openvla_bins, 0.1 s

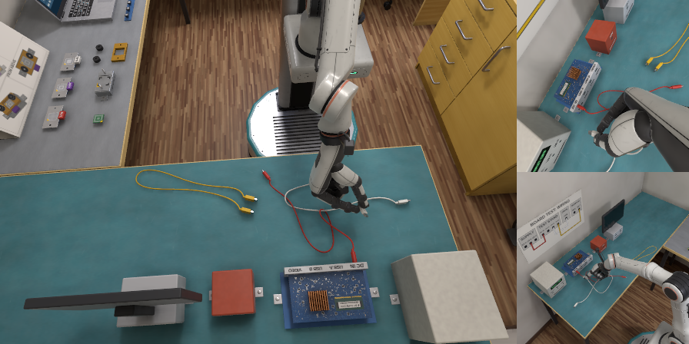R 250 84 744, 73 60 33, -67 53 53, 0, tips 21 53 177, 23 77 178, 9 64 89, -15 61 79, -31 59 72. Base. Camera 841, -4 -43 -90

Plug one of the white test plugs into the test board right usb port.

120 130 128 135 141 128 0 128 128 128 128 128 128 128 128 128 128 128 128 128 128 128 128 128 128
